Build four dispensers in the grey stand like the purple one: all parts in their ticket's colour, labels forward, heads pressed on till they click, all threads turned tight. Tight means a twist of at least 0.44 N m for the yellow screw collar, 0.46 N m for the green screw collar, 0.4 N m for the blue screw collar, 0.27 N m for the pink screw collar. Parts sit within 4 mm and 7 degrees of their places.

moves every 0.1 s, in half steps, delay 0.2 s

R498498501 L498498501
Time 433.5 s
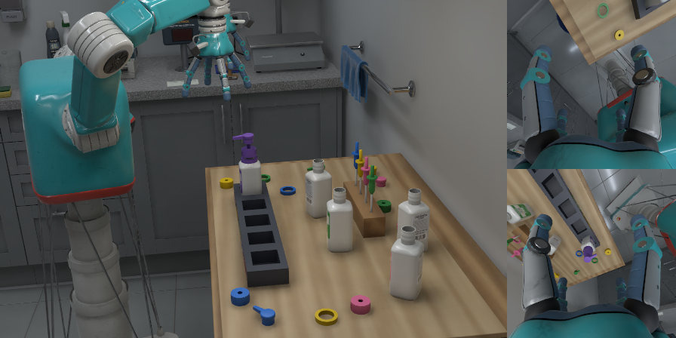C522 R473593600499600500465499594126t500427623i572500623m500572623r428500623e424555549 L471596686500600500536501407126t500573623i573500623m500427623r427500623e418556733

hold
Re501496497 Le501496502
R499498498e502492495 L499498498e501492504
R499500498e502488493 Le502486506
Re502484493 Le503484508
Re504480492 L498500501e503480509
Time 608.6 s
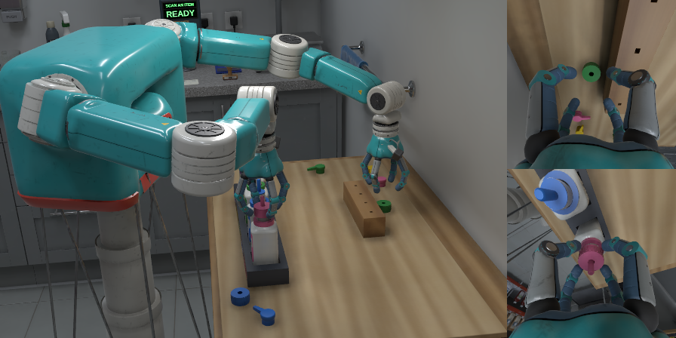C522 R495638540500600500571500430044t500471623i529500623m500529622r471500623e476582470 L569658610500600500441500420060t500537623i536500623m500463623r463500623e514587654

R498498501499382498500
R498498501497382499500
R498496501498382501500
R498496501498382501500t500501500i499500500r501500500
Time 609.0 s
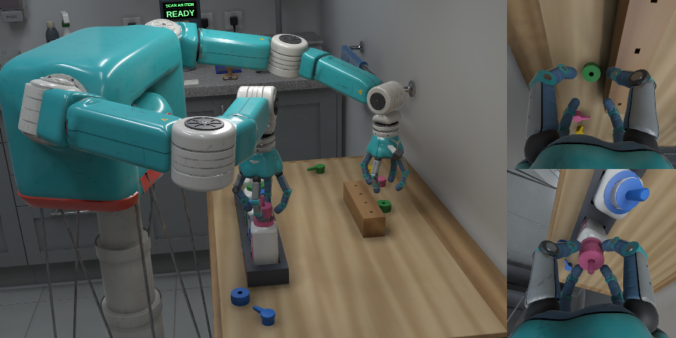C522 R495638540500600500600500499044t500471623i529500623m500529622r471500623e477580470 L569658610500600500441500420060t500537623i536500623m500463623r463500623e514587654

R498498501500382500500t500504500i495500500m500497500r504500500
R498498501500382500500
R498498501500416500500t500504500i495500500r504500500
R498498501500462500500t500504500i496500500m500496500r504500500
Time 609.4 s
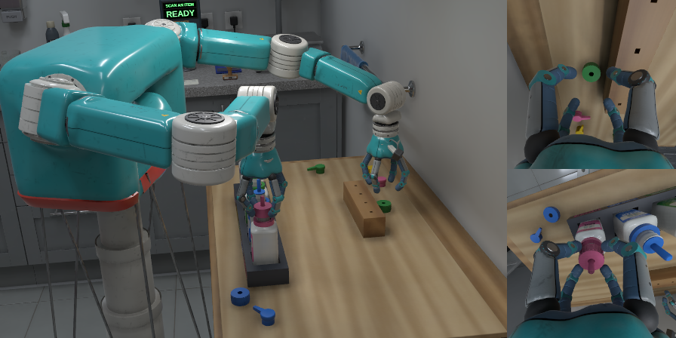C522 R495638540500600500565500576040t500474623i526500623m500527622r474500623e477578470 L569658610500600500441500420060t500537623i536500623m500463623r463500623e514587654

hold
Rt500499500i499500500
Rt500501500i496500499r503500499
R498496501499520498500t500508497i487500495m500489496r512500495
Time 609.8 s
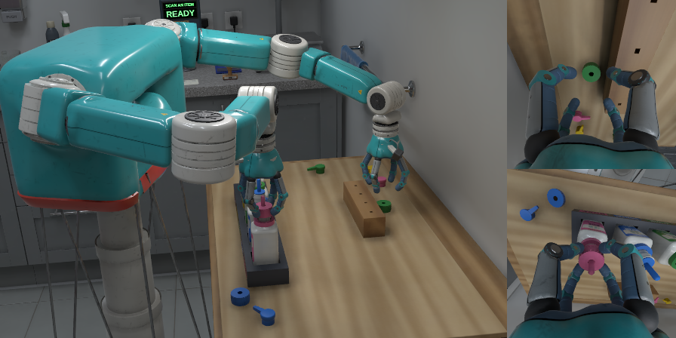C522 R495638540500600500552500586035t500476623i523500623m500524623r476500623e477578470 L569658610500600500441500420060t500537623i536500623m500463623r463500623e514587654

R498496501500546500500t500515493i478500489m500481491r521500490
R498498501500576500500t500516492i476500487m500478489r524500488
R498498501500602500500m500480490
R498498501500616500500t500514494i478500489m500481491r521500490
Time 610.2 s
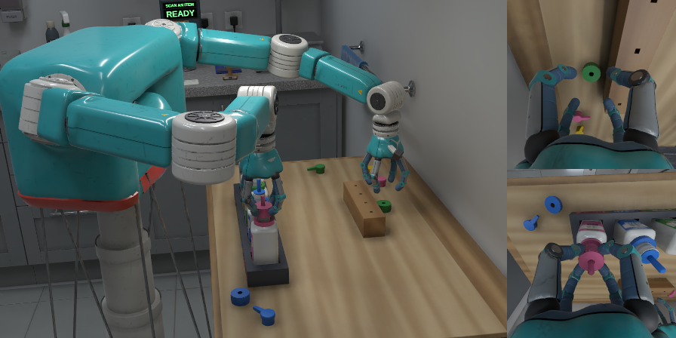C522 R495638540500600500576500565030t500478622i521500622m500522622r478500622e477578470 L569658610500600500441500420060t500537623i536500623m500463623r463500623e514587654

R498498501502618499500t500509496i484500492m500487494r515500493
R498498501502618499500
R497498499500618500500
R498498501500620500500t500510496i484500493
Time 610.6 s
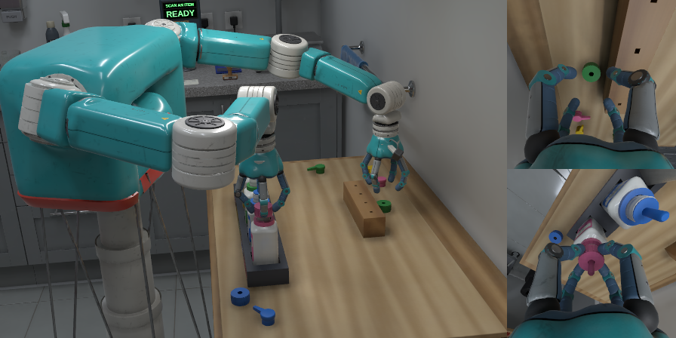C522 R495638541500600500599500485030t500478622i521500622m500522622r478500622e477580470 L569658610500600500441500420060t500537623i536500623m500463623r463500623e514587654

R498496501502620499500
R498496501502620499500
R499498498500618500500
R498498501500618500500
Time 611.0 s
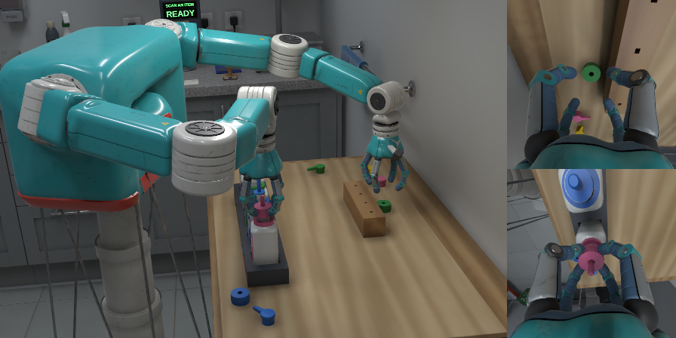C522 R495638541500600500542500409030t500478622i521500623m500522622r478500622e476583470 L569658610500600500441500420060t500537623i536500623m500463623r463500623e514587654

R498498501502620499500
R498498501502620499500
R497498499500618500500
R498498501500618500500
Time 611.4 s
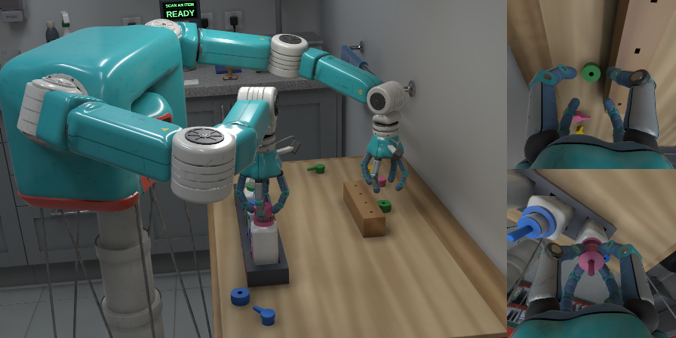C522 R495638540500600501467500406030t500478622i521500623m500522622r478500622e476585470 L569658610500600500441500420060t500537623i536500623m500463623r463500623e514587654

R498498501500618500500
R498498501500620500500
R498498501500620500500
R498498501500618500500
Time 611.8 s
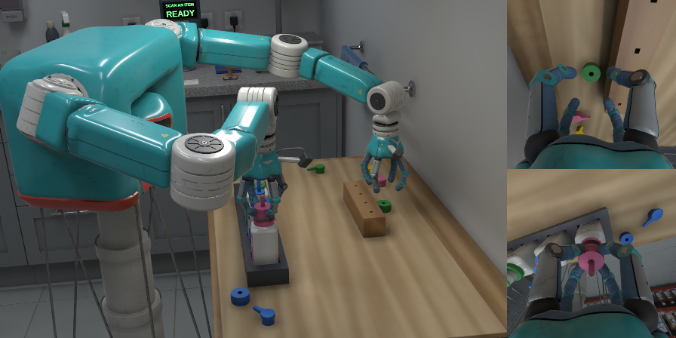C522 R495639540500600500406500465030t500478622i521500623m500522622r478500622e476588471 L569658610500600500441500420060t500537623i536500623m500463623r463500623e514587654

R497498499500618500500
R497498499500620500500
R498498501500620500500t500509496i485500493m500488495r514500494
R498498501500618500500t500504498i493500497m500495498r507500497
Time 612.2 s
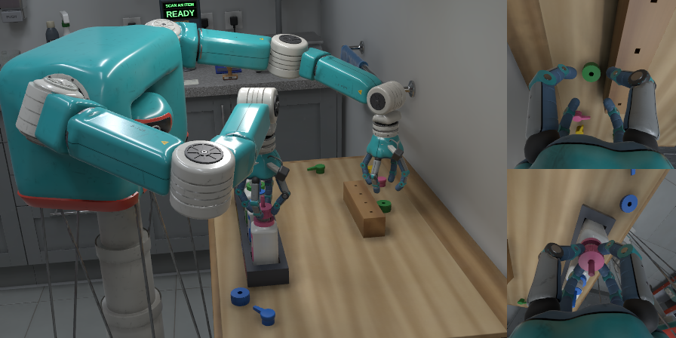C522 R495639540500600500413500549030t500478622i521500623m500522622r478500622e475592471 L569658610500600500441500420060t500537623i536500623m500463623r463500623e514587654

R498498501500618500500t500499500i501500500m500501500r499500500
R498498501500584500500t500498500i502500500m500502500r498500500
R498496501500536500500t500497500i503500500m500503500r497500500
R498498501500490500500t500497500i503500500m500503500r497500500
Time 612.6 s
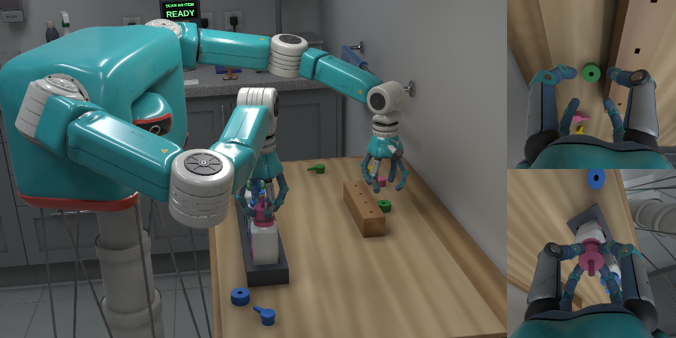C522 R495639541500600500473500596034t500477622i523500623m500524622r476500622e474595472 L569658610500600500441500420060t500537623i536500623m500463623r463500623e514587654

R498498501500458500500
R497498499499428498500t500498500i503500500r498500500
R498496501499402498500t500498500i503500500m500502500r498500500
R498496501498390501500m500502501
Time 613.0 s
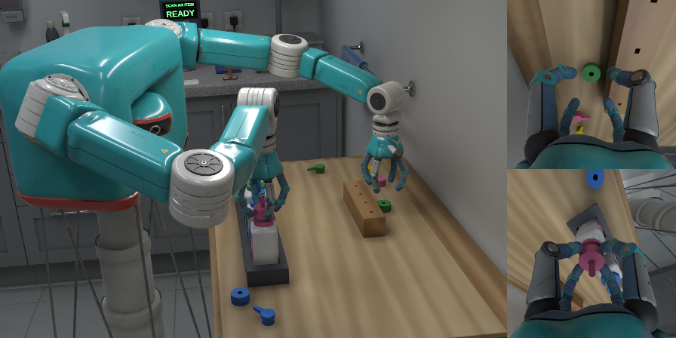C522 R495639540500600500449500586039t500474622i526500623m500526622r474500622e474594471 L569658610500600500441500420060t500537623i536500623m500463623r463500623e514587654

R498498501498388501500t500499501r498500501
R498496501500388500500t500499501
R498496501500388500500
R498496501500386500500
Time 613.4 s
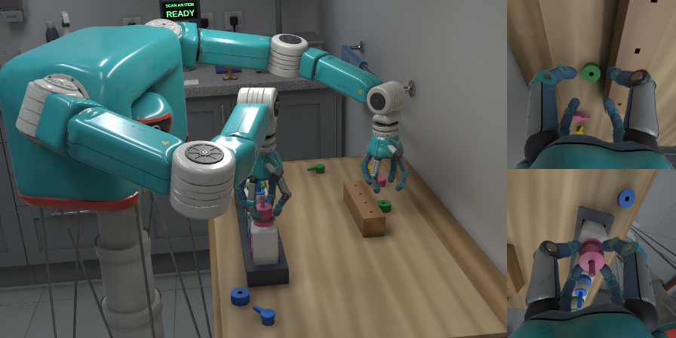C522 R495639540500600500402500521043t500472623i528500623m500528623r472500623e475590471 L569658610500600500441500420060t500537623i536500623m500463623r463500623e514587654

R498498501500386500500
R498498501500388500500
R498496501499388498500
R498496501499386498500
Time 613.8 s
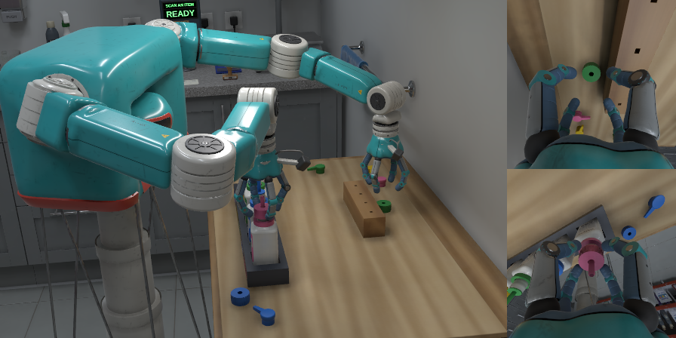C522 R495639541500600500425500434043t500471623i528500623m500528623r471500623e476587471 L569658610500600500441500420060t500537623i536500623m500463623r463500623e514587654

R498498501500386500500
R498498501500388500500
R497498499498388501500
R498496501498386501500
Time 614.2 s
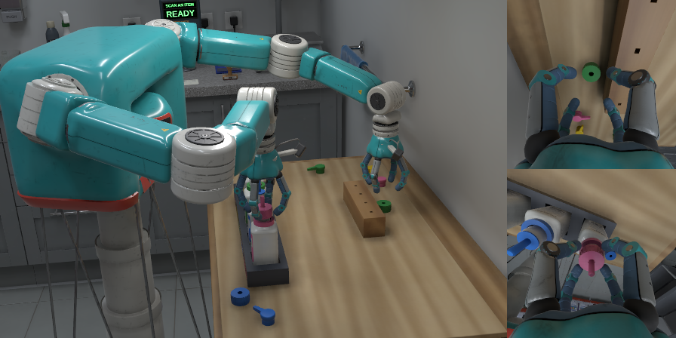C522 R495639541500600500488500401043t500471623i528500623m500528623r471500623e476584470 L569658610500600500441500420060t500537623i536500623m500463623r463500623e514587654

R500496500500386500500
R498498501500388500500
R497498499500388500500
R498496501500388500500
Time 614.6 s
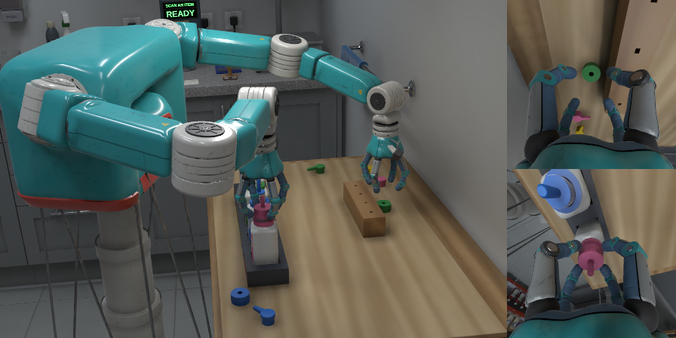C522 R495639540500600500566500425043t500471623i528500623m500528623r471500623e476582470 L569658610500600500441500420060t500537623i536500623m500463623r463500623e514587654

R498496501499386498500
R498498501499386498500
R498498501498388501500t500502500i499500500m500499500r502500500
R498498501498388501500t500506500i495500500m500496500r506500500
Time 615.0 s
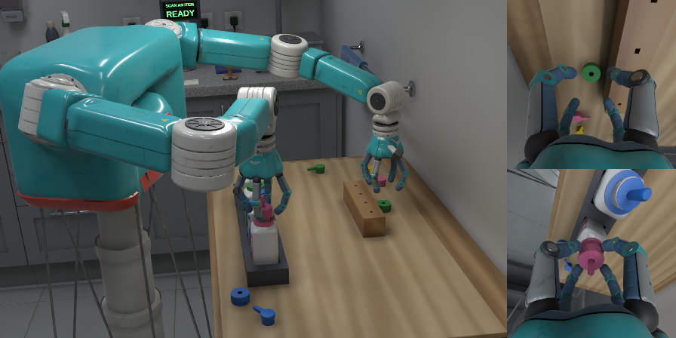C522 R495639540500600500600500509043t500471623i528500623m500528623r471500623e477580470 L569658610500600500441500420060t500537623i536500623m500463623r463500623e514587654

R499496503500388500500
R498496501500420500500t500505500m500496500r506500500
R497498499500464500500t500502499i499500500m500499500r502500499
Rt500507497i491500497m500490497r510500496
